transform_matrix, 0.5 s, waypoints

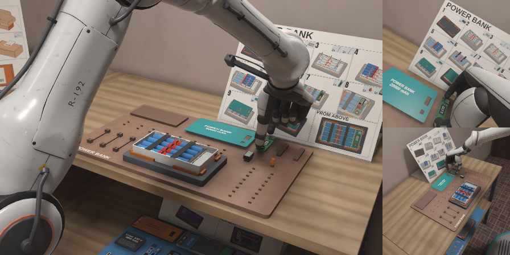R 715 -219 44, 6 15 -99, 99 -16 4, 34, tips 22 28 177, 22 105 178, 9 62 105, -14 57 94, -30 55 84. Camera -298 -366 527, 86 29 -43, 34 -94 4
matrix: 0.155 0.986 0.063 0.715 0.976 -0.162 0.147 -0.219 0.155 0.038 -0.987 0.044; gripper: 0.034; thumb: 0.022 0.028 0.177; index: 0.022 0.105 0.178; middle: 0.009 0.062 0.105; ring: -0.014 0.057 0.094; little: -0.030 0.055 0.084

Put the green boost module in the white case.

matrix: 0.155 0.986 0.064 0.715 0.976 -0.163 0.147 -0.219 0.155 0.040 -0.987 0.042; gripper: 0.028; thumb: 0.022 0.034 0.177; index: 0.022 0.101 0.178
